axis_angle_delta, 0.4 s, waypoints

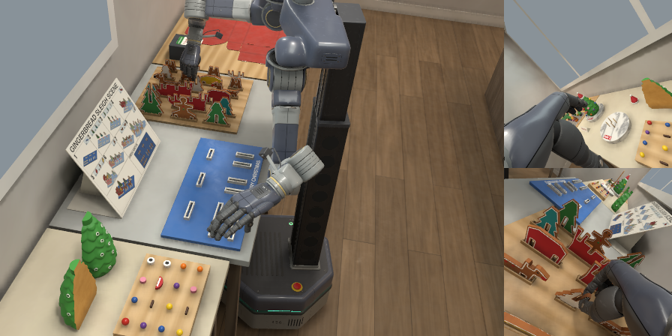R 394 -419 884, 0 0 -100, 19 98 0, 0, tips 15 36 125, 16 56 126, 6 43 75, -10 40 66, -21 39 60. L 234 697 1169, 39 27 -88, -73 -49 -48, 96, tips 15 12 123, 21 -106 124, 4 -106 125, -13 -107 122, -28 -104 102. Base. Camera 259 1570 2128, -5 -75 -66, -100 2 6

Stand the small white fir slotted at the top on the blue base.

right position: 0.0 0.0 1.6; gripper: 0.0; thumb: 0.0 0.7 -0.2; index: 0.1 -0.6 -0.2; middle: 0.0 0.0 -0.5; ring: 0.0 0.0 -0.4; little: 0.1 0.0 -0.3
left position: 0.0 0.0 0.0; rotation: 0.55 0.83 0.03 0.1
base: 0.0 0.0 0.0
